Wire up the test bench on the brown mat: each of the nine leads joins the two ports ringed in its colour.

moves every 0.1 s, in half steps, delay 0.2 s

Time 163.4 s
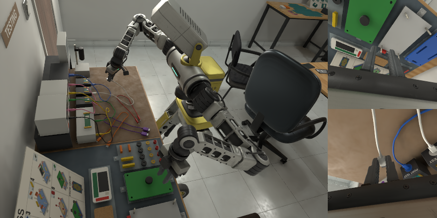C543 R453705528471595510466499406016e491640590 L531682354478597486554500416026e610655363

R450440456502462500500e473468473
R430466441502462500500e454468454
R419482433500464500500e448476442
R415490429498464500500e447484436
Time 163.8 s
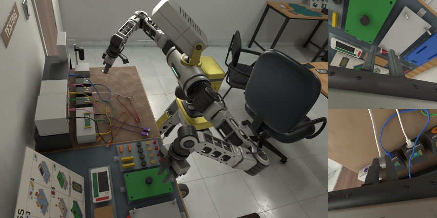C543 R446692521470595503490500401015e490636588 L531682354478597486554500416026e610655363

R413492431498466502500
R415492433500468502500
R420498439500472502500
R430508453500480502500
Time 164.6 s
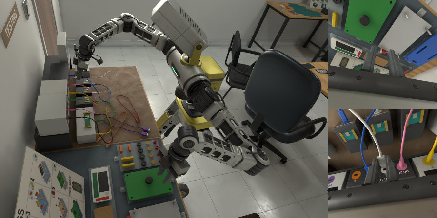C543 R414691498471595491528499404015e471633563 L531682354478597486554500416026e610655363

R494504498
hold
hold
hold
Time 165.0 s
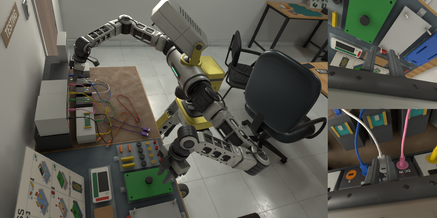C543 R411694497471595491529500404015e470634559 L531682354478597486554500416026e610655363

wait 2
R496500500
R492500498502502500500
R490500496
R490500496
R490500496
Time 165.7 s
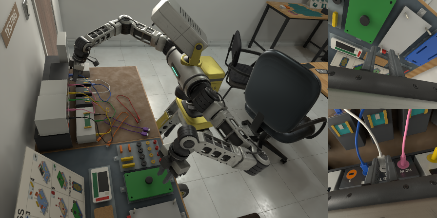C543 R410694497471595491528500404015e469634559 L531682354478597486554500416026e610655363

R488500496
R484500497
R482500495
R478500495
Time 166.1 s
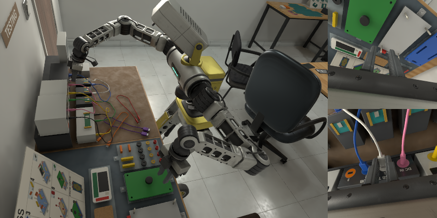C543 R409694496472596492528500404015e469634557 L531682354478597486554500416026e610655363

R476500493498500504500
R474500493
R474502493
R470502493
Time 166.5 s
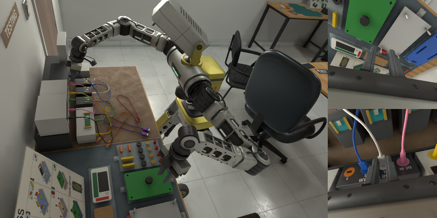C543 R408693496474596493528500404015e468635554 L531682354478597486554500416026e610655363

R496504498500500500500
hold
hold
hold
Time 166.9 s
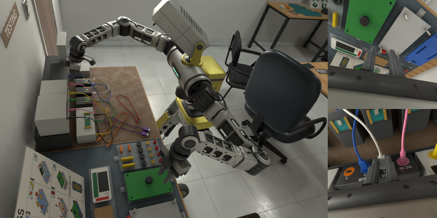C543 R408693496476597493528500404015e468635554 L531682354478597486554500416026e610655363

hold
hold
R498502500500500500500
hold
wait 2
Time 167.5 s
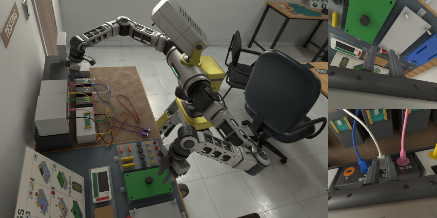C543 R408693496476597493528501404015e468635554 L531682354478597486554500416026e610655363

hold
R500500500
hold
hold
hold
R500500500500500500512
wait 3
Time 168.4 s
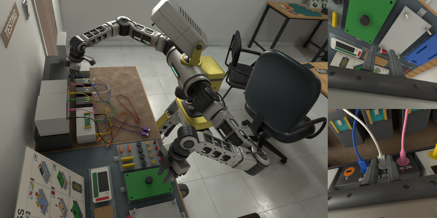C543 R408693496475597493528501404027e468635554 L531682354478597486554500416026e610655363

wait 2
R506486502
R516472505500502500487
R543468512500506500500
R573474519500510498500
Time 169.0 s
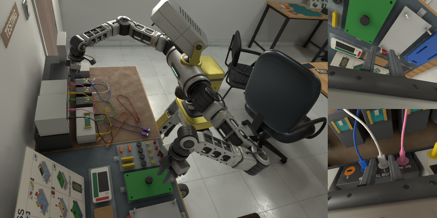C543 R409691496475597494528501404014e469633556 L531682354478597486554500416026e610655363

R601490516500516496500
R616506503500520494500
R619522479502522492500
R616530457502522492500e493492482
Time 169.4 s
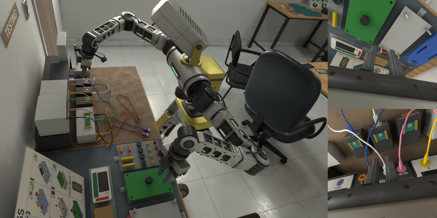C543 R425688499476597495519500402014e472631564 L531682354478597486554500416026e610655363

R616534445502520492500e485492465
R614534443500520492500e482494457
R614534445500520492500
R612532446500522492500
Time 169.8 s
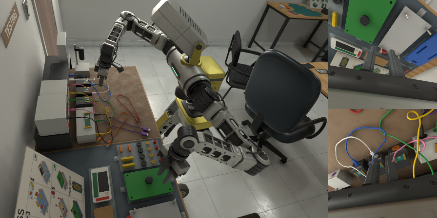C543 R450694490480598500504501400014e472630562 L531682354478597486554500416026e610655363

R612532444500522494500
R608534446498520494500
R590542456498520494500
R569548467498518494500
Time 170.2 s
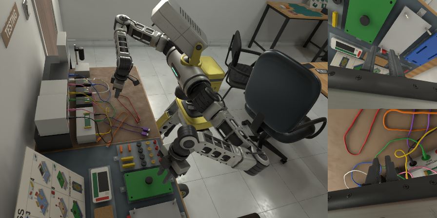C543 R474701479485599502489501401014e467630548 L531682354478597486554500416026e610655363

R537548483498514494500
R514540493498508496500
R502524500500504498500
hold
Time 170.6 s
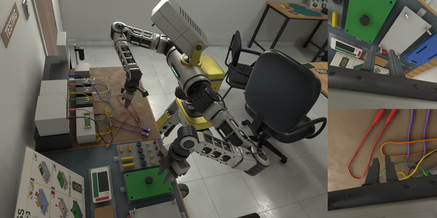C543 R486710473489599503478500403014e465635535 L531682354478597486554500416026e610655363

hold
R498500500
R498502500
R494512502
